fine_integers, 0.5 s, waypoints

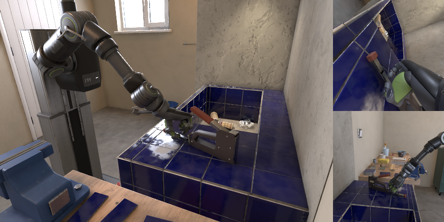R 609 -83 11, 39 -14 -91, 40 92 3, 8, tips 18 33 97, 21 64 97, 6 50 65, -12 47 59, -26 45 54. Camera 845 -695 364, -41 84 -36, 90 43 -3
60906,-8343,1088,5657,26517,-803,795,1787,3289,9715,2135,6414,9688,634,4995,6545,-1198,4652,5868,-2563,4503,5371

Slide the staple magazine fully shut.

59743,-8113,3224,5739,26443,-957,1138,1787,3103,9754,2058,6814,9758,635,4989,6994,-1197,4645,6311,-2567,4401,5742
